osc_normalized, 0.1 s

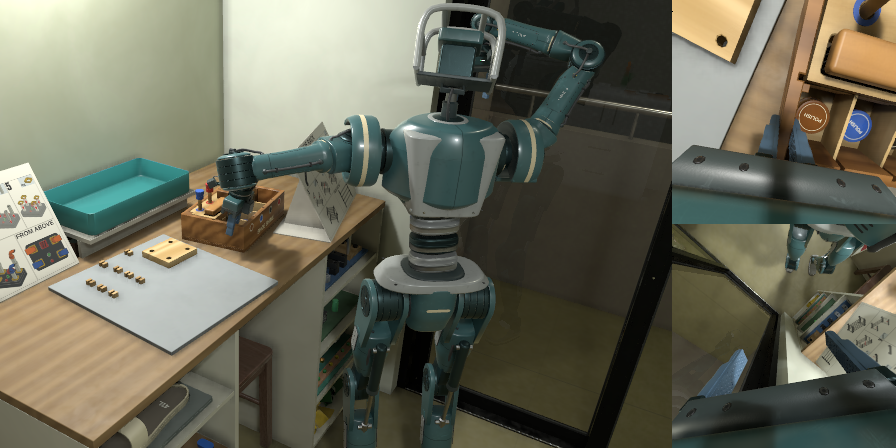R 327 -174 472, 0 1 -100, -33 94 1, 110. L 246 533 65, 9 19 -98, 89 -45 0, 14. Base. Camera -1376 525 869, 89 -17 -43, -15 -99 7

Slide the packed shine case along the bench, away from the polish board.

[0.000, 0.000, 0.000, 0.000, 0.000, 0.000, -1.00, 0.063, 0.045, 0.000, 0.005, -0.008, -0.053, 1.00, 0.000, 0.000, 0.000]
